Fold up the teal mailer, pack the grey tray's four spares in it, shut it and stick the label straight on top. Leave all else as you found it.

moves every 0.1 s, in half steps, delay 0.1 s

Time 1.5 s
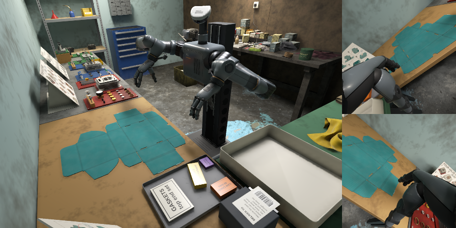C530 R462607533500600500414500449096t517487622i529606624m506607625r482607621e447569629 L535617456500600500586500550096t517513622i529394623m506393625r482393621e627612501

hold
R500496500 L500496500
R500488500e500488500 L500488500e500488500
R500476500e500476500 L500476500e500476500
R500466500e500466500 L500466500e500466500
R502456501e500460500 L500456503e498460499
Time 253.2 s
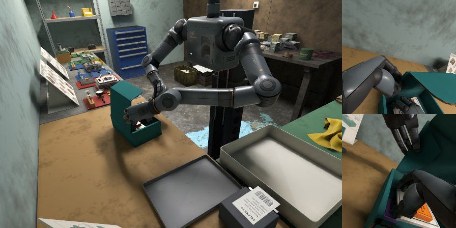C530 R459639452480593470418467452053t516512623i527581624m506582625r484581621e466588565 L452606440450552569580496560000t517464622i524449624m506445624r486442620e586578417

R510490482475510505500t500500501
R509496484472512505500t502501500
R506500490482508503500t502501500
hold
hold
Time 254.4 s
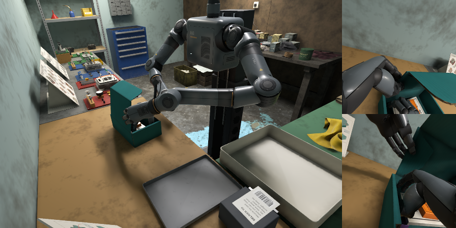C530 R461638447475586456416458466052t517513623i527581624m506582625r484581621e471592564 L452606440450552569580496560000t517464622i524449624m506445624r486442620e586578417

R498498499t500498501
hold
hold
Rt500499500
hold
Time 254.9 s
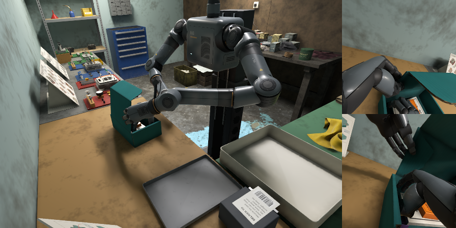C530 R461638447475586456416458466052t517513624i527581624m506582625r484581621e471592564 L452606440450552569580496560000t517464622i524449624m506445624r486442620e586578417

hold
R503500497t500498500
R505500494
R504502495 Lt505474489i499512495m500515491r499500500
R501504498
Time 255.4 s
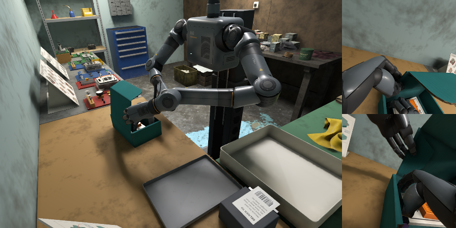C530 R462638447475586456416458466052t517512624i527581624m506582625r484581621e471593563 L452606440450552569580496560000t517464622i524449624m506445624r486442620e586578417

R500506500t500501500
R500506500
R500506500
R502506501
R502504501
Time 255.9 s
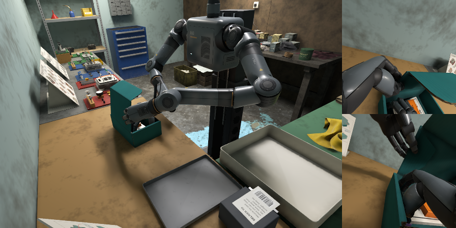C530 R462640446475586456416458466052t517512624i527581624m506582625r484581621e472593563 L452606440450552569580496560000t517464623i524449624m506446624r486442620e586578417

hold
hold
R497500503
R495500506
R491500511
R490500512
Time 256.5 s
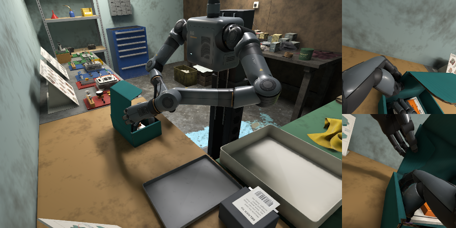C530 R461640447475586456416458466052t517512624i527581624m506582625r484582621e472593564 L452606440450552569580496560000t517464623i524449624m506446624r486442620e586578417

R490500512r500499500
R491500511
R493500508
hold
hold
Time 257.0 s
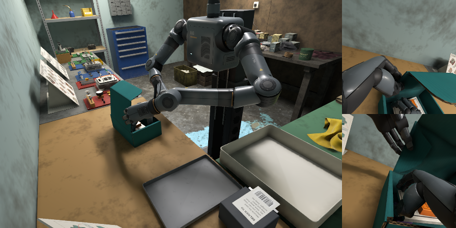C530 R459640450475586456416458466052t517512624i527581624m506582625r484581621e471593566 L452606440450552569580496560000t517464623i524449624m506446624r486442620e586578417

hold
R503482500
R503460500503498500500e485484503
R502432510514492499500e468468509
R503416524524486497500e459456517 Li499512494r499500501
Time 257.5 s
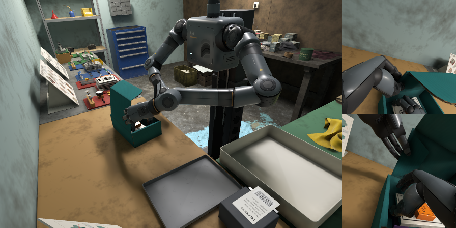C530 R459636450475586456416458465052t517512624i527581624m506582625r484581621e469591567 L452606440450552569580496560000t517464623i524449624m506446624r486442620e586578417

R513422540527484497500e462456525 Lt503475489r500503499
R528438553527486497500e469464529
R543460566524488500500e481476534
R551474573520488501500e490484539
R549470572518490500500e491486537
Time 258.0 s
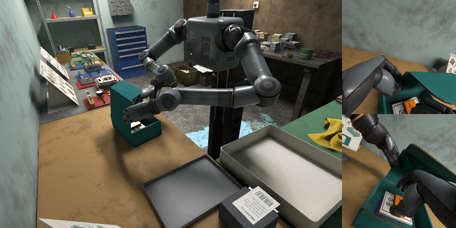C530 R466618465481595476422470445052t517513624i527581624m506582625r484581621e461582574 L452606440450552569580496560000t516464623i524449624m506446624r486443620e586578417

R541454565516492500500t500499500r500501500e489482531
R523430547510496501500e487474518
R505412528i500501500e485470505
R496404517e481468497
R491406511t500499500m500501500r500501500e482468493 L502500501499500502500
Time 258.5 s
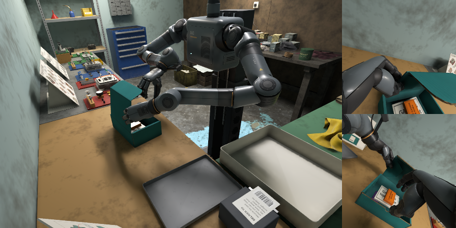C530 R473600479482597483425475439053t517512624i527581624m506581625r484581621e458575582 L452606440450552569580496560000t516464623i524449624m506446624r486443620e586578417

R476420497e484468488 L508502507492500509500
R461440484t500498500i500501500m500502500r500502500 L515504513487500515500
R448470471499500502500t500499500 L519508514484500518500t505475489r500501500
R442496460t500498500i500502500m500502500r500502500 L519510514483500520500
R442510457 L518512516484500521500
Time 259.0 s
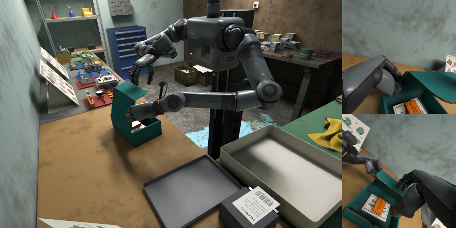C530 R465585476482597483425475439055t517511624i527582624m506583625r484583621e454568579 L455607442445553565580509560000t517464623i524449624m506446624r487443620e591584422

R445512460499500502500 L517512514486500519500
R466510475 L511508509491500511500
R488504492 L505506504
hold
hold
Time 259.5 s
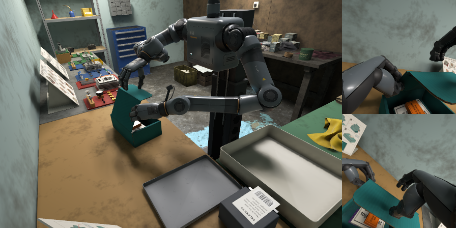C530 R454587468481597483425474439058t517510624i527584624m506584625r484584621e453568577 L458608445438552559577526558000t517464623i524449624m506446624r486443620e596592430

R510524504499500504500e502504507 L506508505497500503500
R516546506i500501500 L511512509493498508500
R516552509501500498500 L514514512492498509500
R512552508504500495500 L512514510493500508500
R508546507497500503500 L509512508493500508500
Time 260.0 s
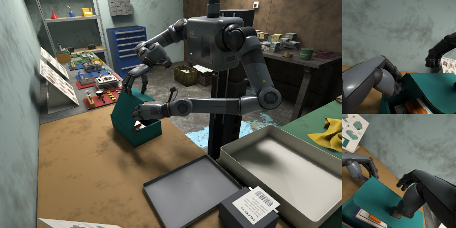C530 R457595470480597483426474438059t517509624i527584624m506584625r484584621e455570578 L460610446435551556575534557001t517464623i524449623m506445624r486442621e599595435

R506536505488500514500 L506512505493500508500
R506532505482500521500 L508512507492500509500
R505534504482500524500e514520520 L508514507492500512500
R500544500484500521500t501500500e514520515 L509516508490500515500
R495550496488500514500e513520509 L511518509486500517500t505473489i499510496
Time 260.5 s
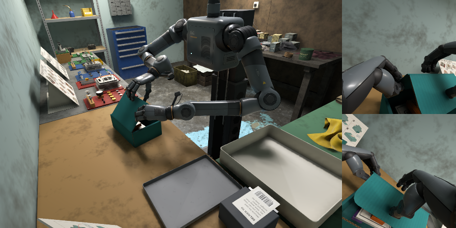C530 R459605471466590472431456443059t516509624i527585624m506584625r484584621e458576583 L463612448429548552571547553001t516465623i524450623m506445624r486442621e601599441

R494536498493500508500 L508514507491500511500
hold
hold
hold
R495512490502502494500 L499506502499500504500
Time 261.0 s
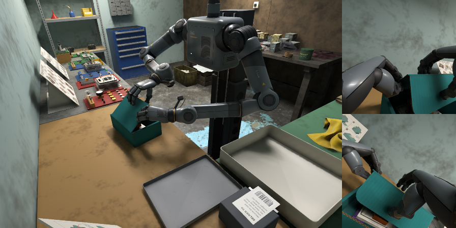C530 R458610470462587468433451444060t517508623i527585624m506584625r484584621e460579584 L464614449426546549567555550001t516465623i524450624m506445624r486442621e603602447

R493524483506502490500 L502510504494500510500
R498530487507500492500t501502500 L508516507487500515500
R501534496503500497500t501504500 L511522509482500521500
R502538501507502492500 L512526513482500524500
R502536501509500487500t502506500e501502493 L512526513482500524500t504479492i500508496m500512493r500501500
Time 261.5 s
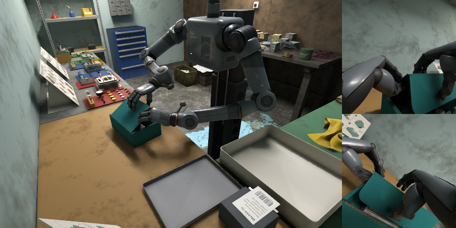C530 R458617469467590472430457443063t516505623i527585624m506584625r484584621e461581582 L465617450420541544559568543001t516465623i524450624m506445624r486442621e603605452

R500522497506500490500t502506500 L508520507487502515500t501493498i500503499m500504498
Rt502507500 L503510503493502508500t500501500i500499500m500499500r500499500
L501506498498500506500t500501500i500499500m500499500r500499500
Rt502508500 L501506498498500506500i500501500
L501504498496500505500t500500499i500501499m500500499r500499500
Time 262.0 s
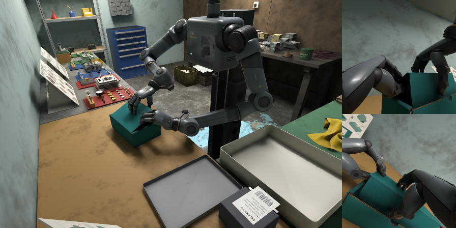C530 R459621469472593477428464441063t516506623i527585624m506586624r484584621e461581582 L467620451415533540548580535006t516467623i524447624m506443625r486441621e602607456

Rt502509501i500499501m500498500 L501504496t501501499i500499499m500499499r500497500
L501506496t501507499i501488500m500492499r500495499
Rt502509501m500497500 L502504494500500500500t502503500i501491499m500496499r500496500
Rt501506500i500499500m500499500r500499500 L504502495t502507500i501487499m500491499r499492500
R497502500t500507500i500496500m500497500r500496500 L504500495t502505501i501494500m500495501r500494501
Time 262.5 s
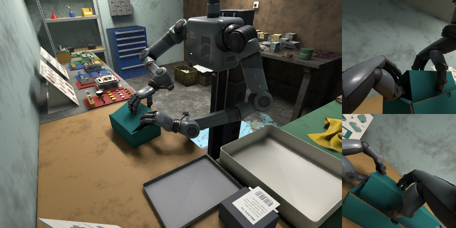C530 R459621469472593477428464441062t517508624i527586625m506587625r484584621e461581582 L468621450414532540546582534020t516473623i525437624m506436624r486436621e602607456

L504500493t502510501i501493501m500493501r499492500
L506500490i500497501r500496500
R503502503500500500500r500499500 L513496479t500511500i500496500m500495500r500496500
R506500508499500502500 L522492466m500497500
R514492517 L533486449t498508500r500499500
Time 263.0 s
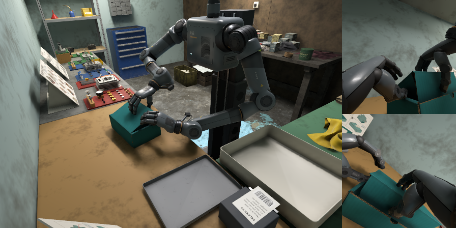C530 R460621469472593476428463441060t517509624i527585625m506586625r484582621e461581582 L470620447414532540546582534038t520482624i526428625m506428625r485427621e604606454

R516486527 L547478437t497501500
R517492523508502491500t499504499i500496499m500497499r500499500 L557468431t498492500i500502500m500502500r500501500
R518506516514500483500t499495500i500501500m500501500r500504500 L564462429498496499500t500484498i500505499m500503499
R515520510512500486500i500502500e497496497 L572470430494492495500t501479497i499509499m500505499
R509530508505500494500t500495500i500503500 L579484433492488491500t500498500i500499500m500500501r500501500
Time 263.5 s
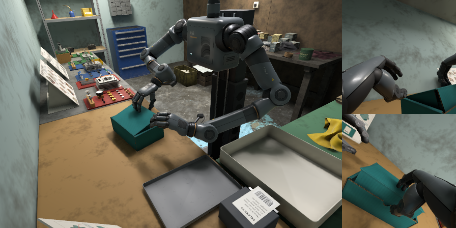C530 R464621475479596482426472439055t517512624i527583625m506585624r484583621e461581585 L485613429414534538547582534030t517477623i526430624m506429624r485427621e614597447

R506532505m500499500r500501500 L582492436491486489500m500499501
R506530505501500498500i500500499 L583496437489484488500i500495501r500501500
R505524504i500499500m500498500 L582496439489484488500r500501500
R502520501m500497500 L582496436489484488500t500501500i500501500r500501500
L582496436489486488500i500501500
